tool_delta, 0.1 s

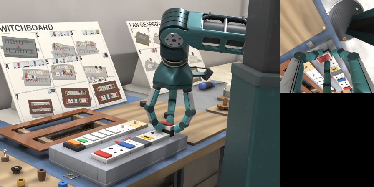R 81 284 879, -2 100 1, -14 1 -99, 30, tips 0 -23 152, 19 11 151, -21 12 151. Base. Camera 340, 1 23 97, 100 -4 0

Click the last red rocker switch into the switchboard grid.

R499500486500501500496t500503500i498499501m502499501 B500500500
